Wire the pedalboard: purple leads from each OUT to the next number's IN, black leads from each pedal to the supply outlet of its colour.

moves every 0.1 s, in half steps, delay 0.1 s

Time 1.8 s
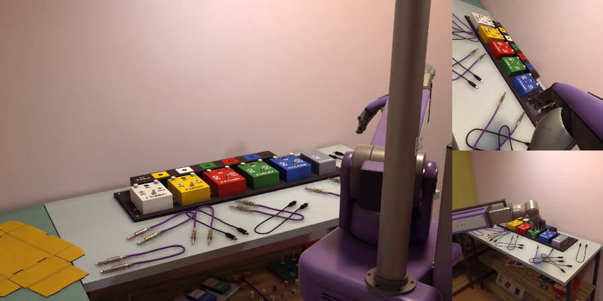C520 R608646682500600500423500564093t515490622i521603619m504605623r487605619l472601598e623600644

hold
Rm500499500
Ri498500500m500485501r500493502l500498501
Ri496500500m500461494r500464501l501481507
Ri495500500m501442477r501442485l504457503
Rm502447465r503438464l509439482
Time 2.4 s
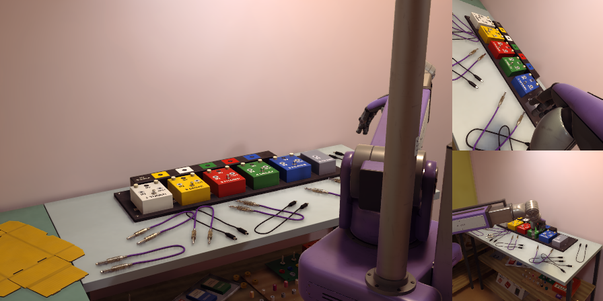C520 R608646682500600500423500564081t515490622i518603619m504568618r487573621l473583605e623600644

Rm502469470r504459461l509450468
Ri499500500m501488483r503482471l507472470
Rm501497493l503492483
hold
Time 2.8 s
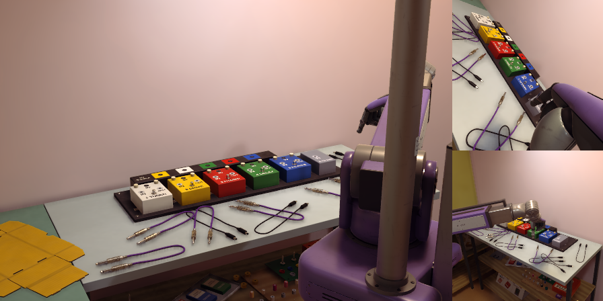C520 R608646682500600500423500564065t515490622i516603619m506537588r491532581l481533574e623600644

R499502504500504500500t500504500i500497501r500500497l501500497
R500508512500512500500t500508500i500494502
R502516524498520502500t500510500i499491503l501500499
R502522534492526503500t500511500i499490503
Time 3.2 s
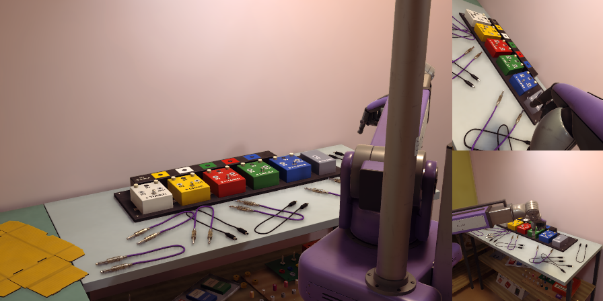C520 R609647683500600500427500568058t515495622i516599620m506537587r491532579l481533571e622600644

R503526542491530504500t500510496i499489497
R504528546491532504500t500512489i500489491
R504528546493534505500t500510487i501489485
R504530546492534503500t501509488i502490486
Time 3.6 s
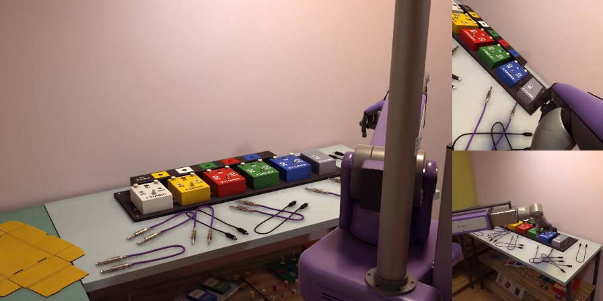C520 R609654693495600493445503583034t515511613i515583614m506537587r491532578l481533571e622606652

R504528546492534503500t501508492i502490491
R504528544492532503500t501509495i501490497
R504524536494528503500t501510496
R503518528496524503500t501504498i501495500
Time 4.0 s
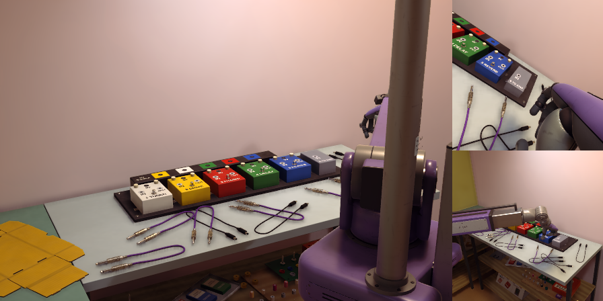C520 R610659701491599489462507592020t517520605i517573605m506537587r491532578l481533571e621609658

R501510518498516500500t501504499i501496500
R499504508t500503500
Ri500496499r500500499l501500499
Rt500508497i501491495m500498496r500499496l501499497
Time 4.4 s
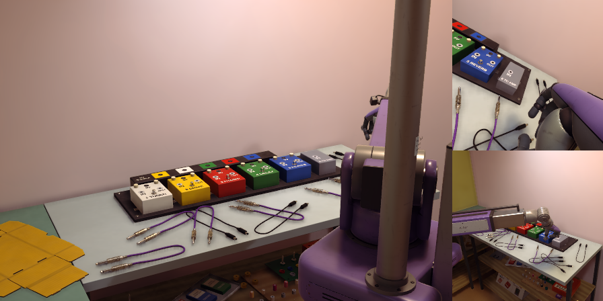C520 R610661704489599488471508595011t517526604i518568605m506537587r491532578l482533571e620611661

Rt500501500i499500500m499500500r500500499l501500500
Rm500500501
Ri499505502
Rr500500501
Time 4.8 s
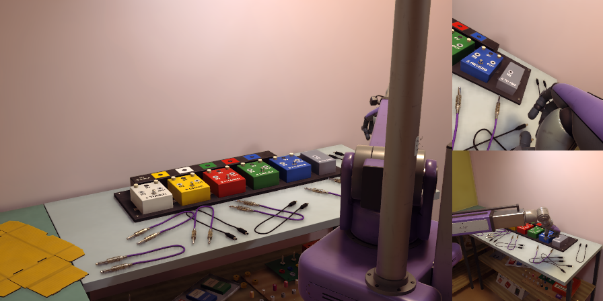C520 R610661704489599488471508595009t517528604i518567605m506536587r491532578l482532570e620611661

R498498498l500500501
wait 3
B501499500
B509494500
B522487500
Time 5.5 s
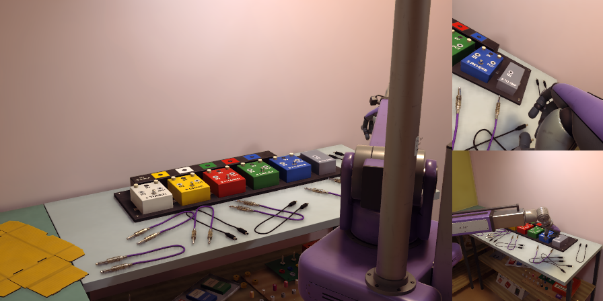C520 R610661705489599489471508595010t517527604i518568605m507536587r491532579l482532571e619611661

B531482500
B531482499
B523487499
hold
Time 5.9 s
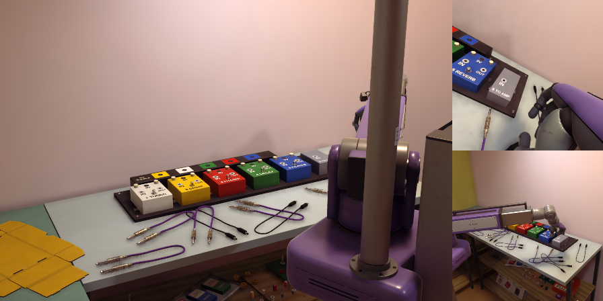C520 R605661719490599488471508595010t517527604i518568605m507536587r491532579l482532571e615611673

hold
hold
hold
hold
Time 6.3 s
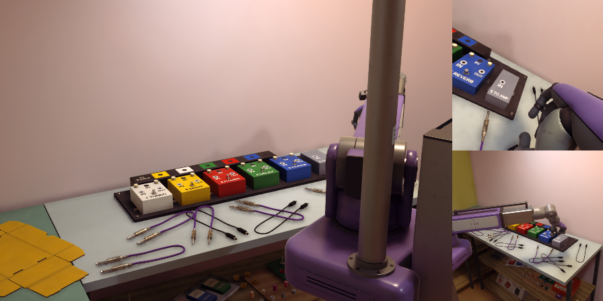C520 R605661719489599489471508595010t517527604i518568605m507536587r491532579l482532571e614611675

hold
R500498498
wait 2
R497502517501508504500
R496506535503518508500
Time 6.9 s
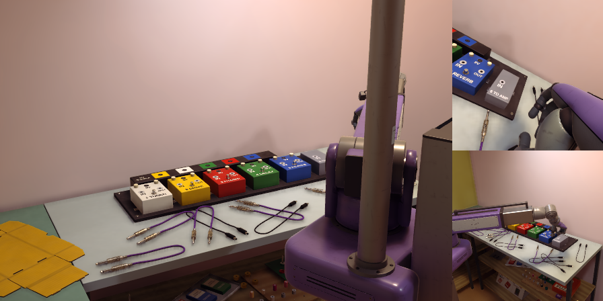C520 R605661719489599489472508596010t517527604i518568605m507536587r491532579l482532571e614611676

R494510558504526509500
R492510568506532511500
R491512577506536513500
R491514577507538515500
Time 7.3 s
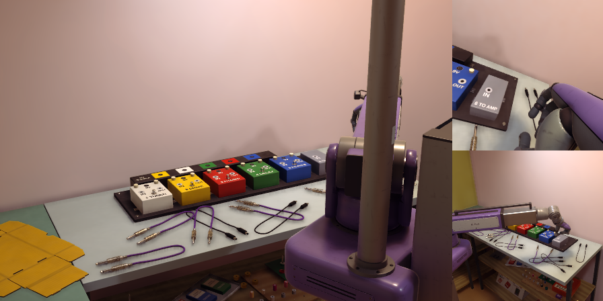C520 R604663731480598494490504599010t517527604i518568605m507536587r491532579l482532571e613615684

R492518579507538515500
R492520579509538515500
R491526575508538513500
R490534571506538513500
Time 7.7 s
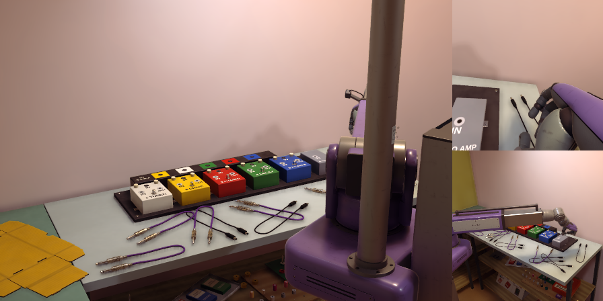C520 R602667748470595504515500599010t517527604i518568605m507536587r491532579l482532571e609621694

R491544567507540515500
R492550560507538515500
R491560554508538513500
R492564548508538513500
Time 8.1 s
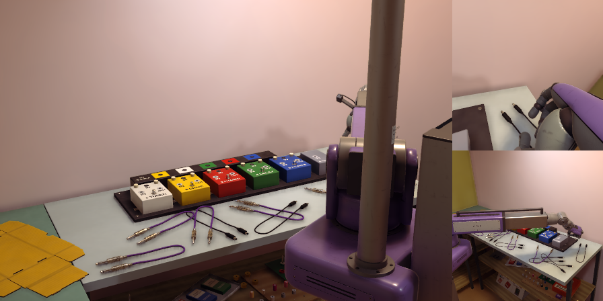C520 R600676762463591517541500591010t517527604i518568605m507536587r491532579l482532571e605632703

R493566542506538513500
R494566538506536513500
R495556531506532511500
R496542523506524509500
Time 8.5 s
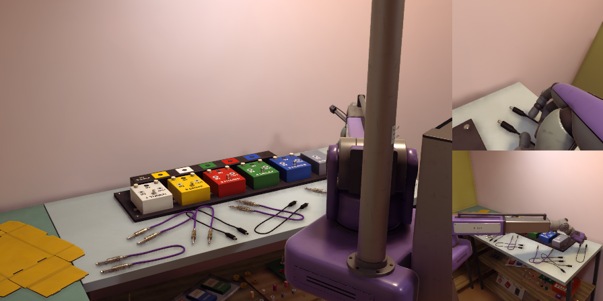C520 R599690771460587530562501578010t517527604i518568605m507536587r491532579l482532571e599645708

R496524511503514506500
hold
hold
hold
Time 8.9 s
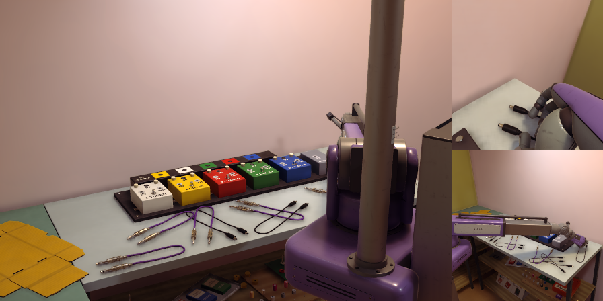C520 R598694774460585535569502573010t517527604i518568605m507536587r491532579l482532571e598648709

hold
R488510512500500498500
R478524522
R478534522
R484534515
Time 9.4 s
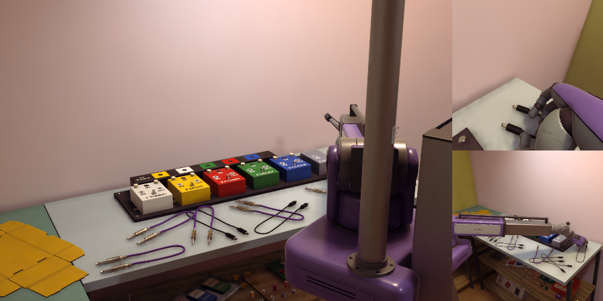C520 R596697776461585535569502573010t517527604i518568605m507536587r491532579l482532571e596650711

R489530508
R492524503
R498514498
R498510498
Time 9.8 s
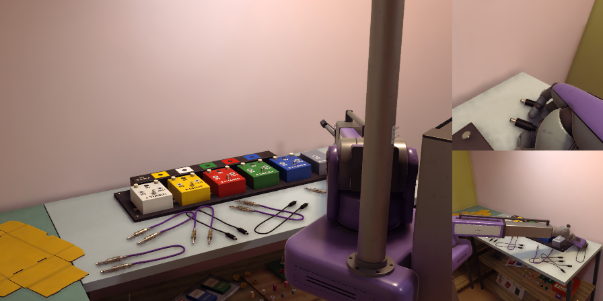C520 R594703778461585535569501573009t517527604i518567604m507536587r491532579l482532571e594656714

R498510498t500503500i500498501
Rt500505500i500497501
hold
Ri500497501
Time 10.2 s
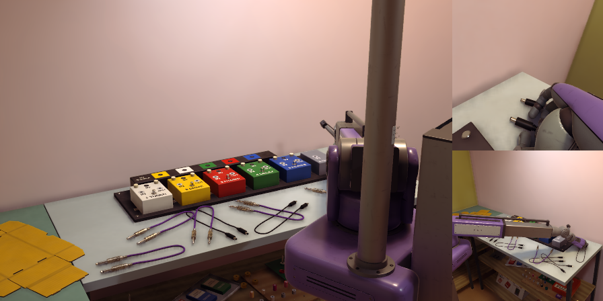C520 R594703778461585536569501573007t518529603i518566603m507536587r491532579l482532571e594656714

Rt499502501i500497501
Ri500497501
Rt499502501i500497501
Rt499503500i500496500
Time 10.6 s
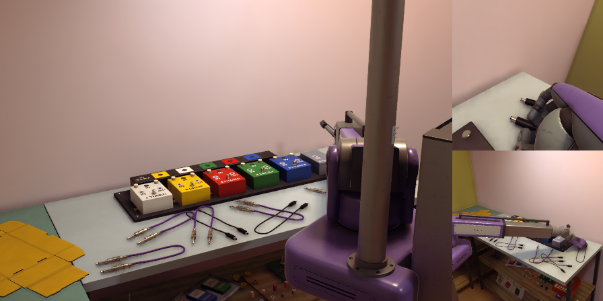C520 R594703778461585535569501573001t518533603i519561604m507536587r491532579l482532571e594656714

Rt499504501i500496500
Ri500499500
Rt499501500i500499500m500500499r500500499l501500500
Rt499503498i501496498m500499496r500499496l501500497
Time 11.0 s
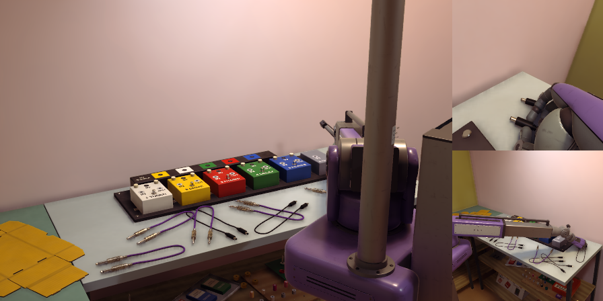C520 R594703778461585535569501573000t519535604i519559604m507536587r491532579l482532571e593656714

Rm500498496l502499496
Rt499504498m500498496r500499496
Rt499503499m500498496r500499496l502499496
Ri500496498m500498496r500499496l501499496
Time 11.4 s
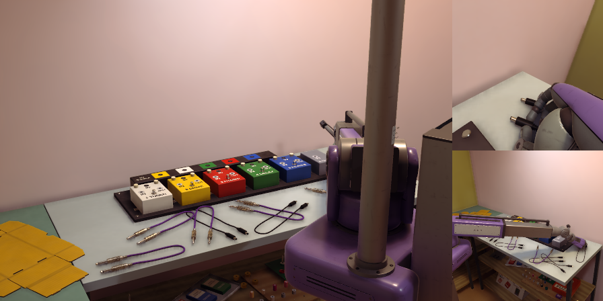C520 R594703778462585535569501573000t519536603i519558603m507535583r491531576l483531567e593656714

Rt499503499m500499496r500499496
Rt499505498i501494497m500499496r500499496l501500497
R500502498t500510495i502489494r500499496
R500494498t501516491i504484490m500499496r500499496l501500498
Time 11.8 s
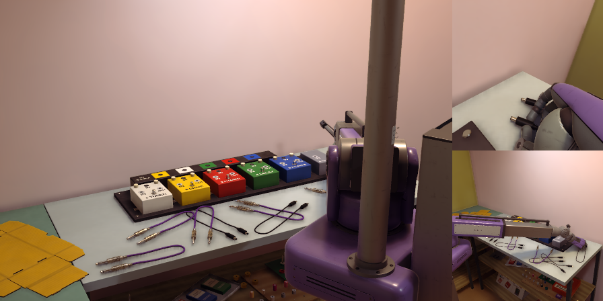C520 R594703778461585535569501573000t519537603i519558603m507533578r491530572l483530562e594656714

R502488500t501516490i504484489m500499496r500499496l500500498
R502482498t501515491i503486491m500499496r500499496l500500498
R502474498t501511493i502491495m500500496r500499496l500500498
R499468496t501508495i501494497r500500496l501500498
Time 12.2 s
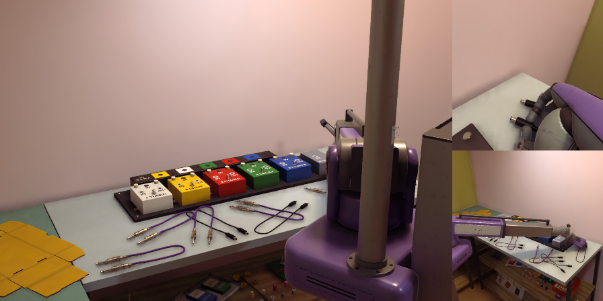C520 R594701778461585535569502573000t518537604i519556602m507532574r492529569l483530560e594655714

R495460495501496496500m500500497r500500496l501501498
R488456492503490491500i501493496m500500498
R478458490504482487500r500500497
R471462487505478483500
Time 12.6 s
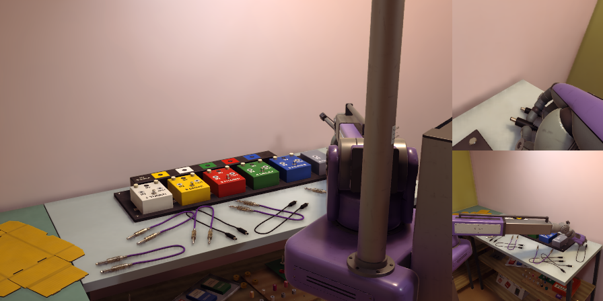C520 R593693777463586534565498576000t518537605i519557603m507532570r492528565l483531556e592647712

R467466488507476481500
R467470488507474481500
R467474488507474482500
R467474488507476482500
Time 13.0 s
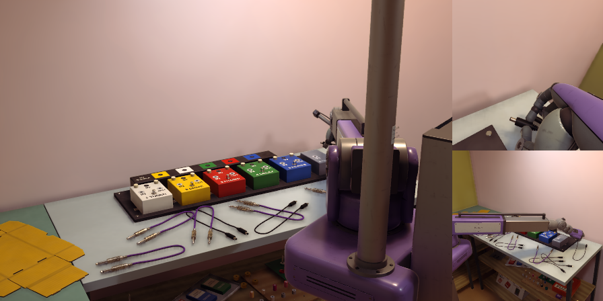C520 R587688775468589532553488584000t518537605i520557603m507532570r492528564l483531556e589644709

R467476488507476481500
R467478488507476481500
R467478488507474482500
R467480488507474482500
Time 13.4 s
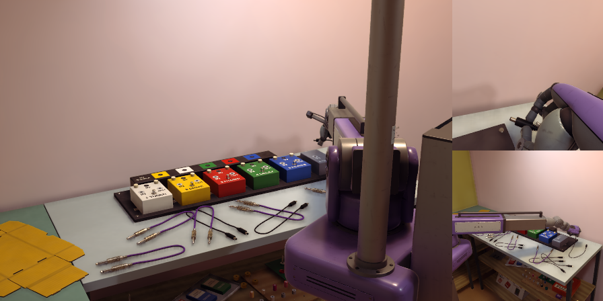C520 R580683773476592531533477592000t518537605i520557603m507532570r492528564l483531556e585640705

R467482486509476482500
R467482486509476482500
R469482487509476482500
R469484487509476480500t502509494
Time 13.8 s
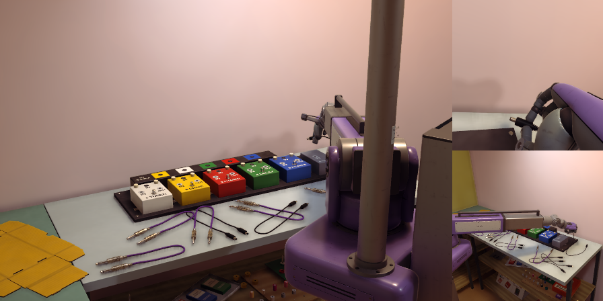C520 R574679770482593533513469594000t518537605i520557603m507532570r492528564l483531556e581639702

R469486485509476480500
R467484486509476482500
R467484488509476482500
R467484488511476482500
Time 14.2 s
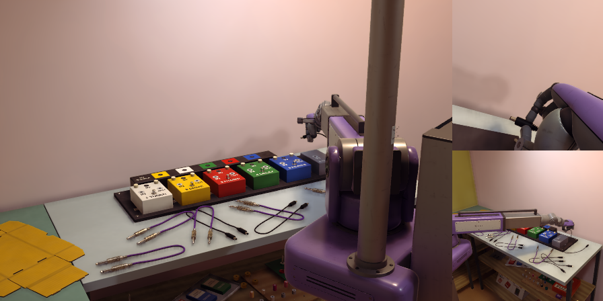C520 R569677768488593536496463593000t519537604i520557603m507532570r492528564l483531556e579638700

R469486485511476482500
R471486485511476482500
R469486487511476482500
R467486488511476482500
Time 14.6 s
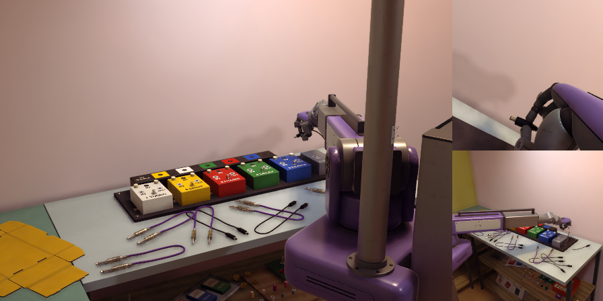C520 R562674765495591542473458587000t519537604i520557603m507532570r492528564l483531556e575637696

R467488486511476482500
R469488485511476482500
R469488485511478482500i501493497
R469488485513478481500
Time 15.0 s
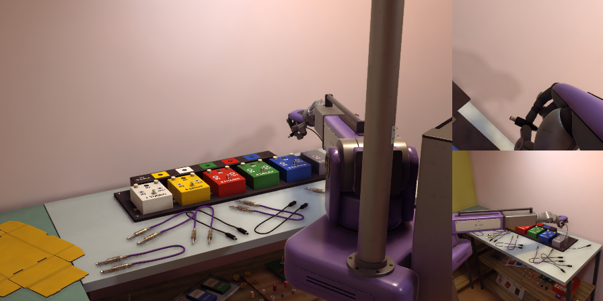C520 R556672763499588548454457577000t519537604i520557603m507532570r492528564l483531556e572636694

R469490485513478481500
R469492485513476481500
R467492486513476481500
R467492486513478481500
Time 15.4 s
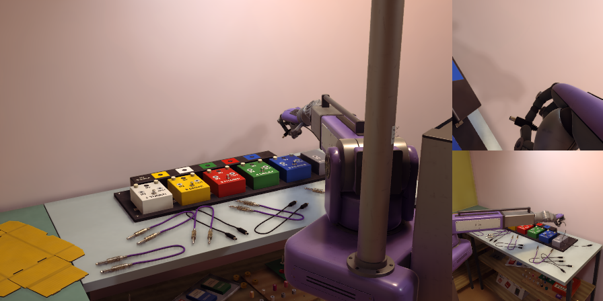C520 R549670761502583556437458565000t519537604i520557604m507532570r492528564l483531556e569636691

R467494486513478481500
R469494485513478481500
R469496485513478481500
R469496485513478481500
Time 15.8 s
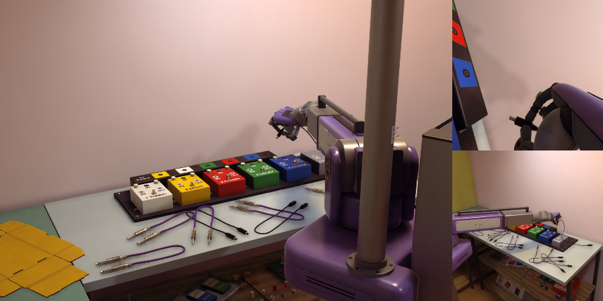C520 R544669759503578563424461552000t519537604i520557604m507532570r492528564l483531556e567636690

R467498486513478481500
R467500484513478481500
R467502486515478483500
R469504485515478483500
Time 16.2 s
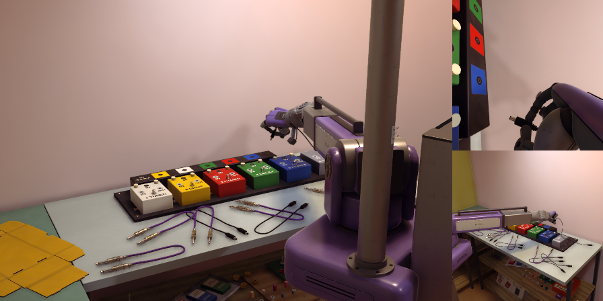C520 R537669756503571570413468536000t519537604i520557604m507532570r492528564l483531556e563636688

R467506486515478483500
R467508484515478481500
R467510484515478481500
R469512485513478481500
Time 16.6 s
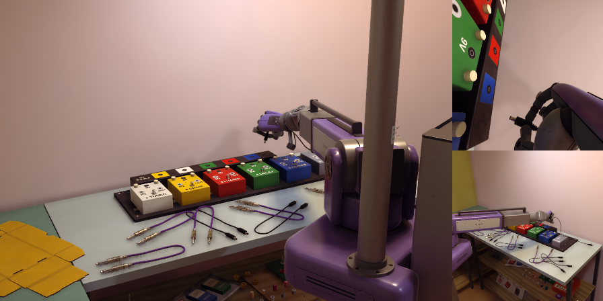C520 R529670753500562579404478517000t519537604i520557604m507532570r492528564l483531556e559639686

R469514485515480483500
R467514486515480483500
R467514486515480483500
R469514485513480483500
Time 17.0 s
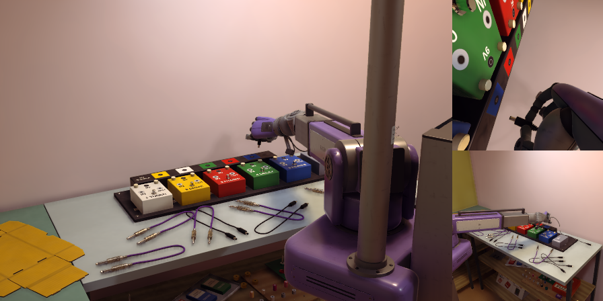C520 R523672751496554584401488503000t519537604i520557604m507532570r492528564l483531556e557641685

R476512488512482486500
R480510489510486488500
R489504494507492493500
hold
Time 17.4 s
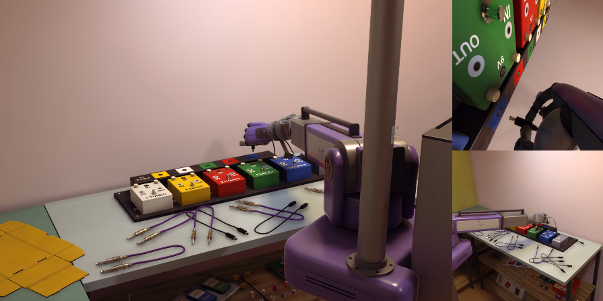C520 R517675749490547588401499490000t519537604i520557604m507532570r492528564l483531556e553644685

hold
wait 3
R502498500
hold
hold
